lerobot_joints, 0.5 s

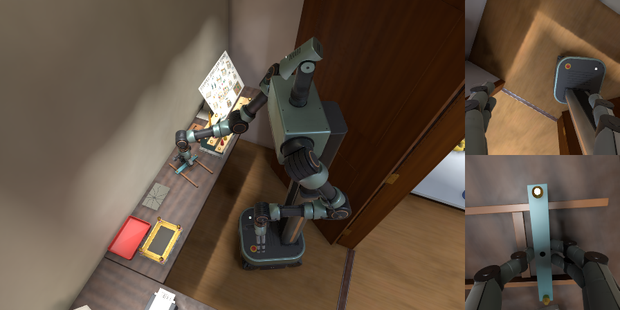R joints 28 -3 49 -2 -77 48, 551 -209 28, 0 0 -100, 70 -72 0, 19, tips 0 -18 146, 12 18 147, -12 18 147. L joints -43 8 126 1 -83 97, 187 282 73, 0 9 -100, 3 -100 -9, 126, tips 0 75 145, 12 -74 147, -12 -74 147. Torso joints 929. Base. Camera 370 817 1513, -5 -58 -81, -100 7 1
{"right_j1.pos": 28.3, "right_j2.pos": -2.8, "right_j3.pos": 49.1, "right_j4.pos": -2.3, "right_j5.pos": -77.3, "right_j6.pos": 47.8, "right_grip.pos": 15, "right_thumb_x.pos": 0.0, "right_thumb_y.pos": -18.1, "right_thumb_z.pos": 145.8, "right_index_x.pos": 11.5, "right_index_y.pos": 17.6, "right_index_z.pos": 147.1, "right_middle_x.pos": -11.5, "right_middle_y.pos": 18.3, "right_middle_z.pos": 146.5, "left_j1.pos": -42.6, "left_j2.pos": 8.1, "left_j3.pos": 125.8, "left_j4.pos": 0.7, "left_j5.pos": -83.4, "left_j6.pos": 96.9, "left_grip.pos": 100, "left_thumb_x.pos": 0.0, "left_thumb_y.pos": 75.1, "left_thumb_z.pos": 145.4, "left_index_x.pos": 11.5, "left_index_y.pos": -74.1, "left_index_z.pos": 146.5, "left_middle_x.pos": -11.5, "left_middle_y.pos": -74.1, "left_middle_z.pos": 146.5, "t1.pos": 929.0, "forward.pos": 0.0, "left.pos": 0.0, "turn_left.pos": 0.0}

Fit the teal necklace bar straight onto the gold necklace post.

{"right_j1.pos": 27.4, "right_j2.pos": -2.9, "right_j3.pos": 52.6, "right_j4.pos": -2.4, "right_j5.pos": -79.8, "right_j6.pos": 47.7, "right_grip.pos": 1, "right_thumb_x.pos": 0.0, "right_thumb_y.pos": 2.9, "right_thumb_z.pos": 135.8, "right_index_x.pos": 11.5, "right_index_y.pos": 0.6, "right_index_z.pos": 140.1, "right_middle_x.pos": -11.5, "right_middle_y.pos": 1.4, "right_middle_z.pos": 140.5, "left_j1.pos": -42.6, "left_j2.pos": 8.2, "left_j3.pos": 125.8, "left_j4.pos": 0.7, "left_j5.pos": -83.4, "left_j6.pos": 97.0, "left_grip.pos": 100, "left_thumb_x.pos": 0.0, "left_thumb_y.pos": 75.2, "left_thumb_z.pos": 145.4, "left_index_x.pos": 11.5, "left_index_y.pos": -74.1, "left_index_z.pos": 146.5, "left_middle_x.pos": -11.5, "left_middle_y.pos": -74.1, "left_middle_z.pos": 146.5, "t1.pos": 929.0, "forward.pos": 0.2, "left.pos": 0.0, "turn_left.pos": 0.0}
